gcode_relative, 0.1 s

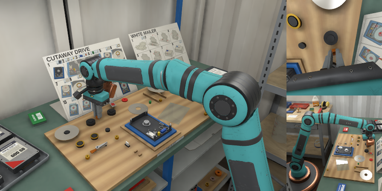R 833 -40 36, 0 0 -100, 100 3 0, 11. Base. Camera 170 556 647, 50 -71 -51, -81 -58 1

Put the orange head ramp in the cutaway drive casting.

G91 G1 X-0.9 Y-0.1 Z14.5 A0.0 B0.0 C0.0 S7.3
